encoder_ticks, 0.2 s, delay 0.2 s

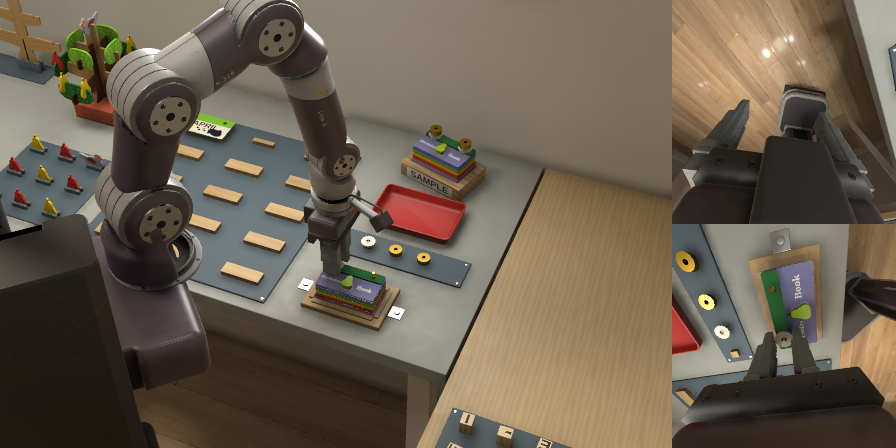R joints 79 14 44 108 1 13 -125, 116 -474 57, 0 0 -100, -70 71 0, 24. L joints 7 34 14 103 0 30 -7, 451 236 100, 0 0 -100, 0 -100 0, 94. Torso joints 731. Base. Camera -987 -96 1235, 69 -24 -69, -35 -94 -3
2948,2209,2554,3275,2059,2201,628,24,2127,2435,2203,3218,2047,2385,1970,94,731,0,0,2048

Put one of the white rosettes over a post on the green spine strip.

2949,2211,2555,3273,2057,2200,623,40,2127,2435,2203,3218,2047,2385,1970,94,731,0,0,2048
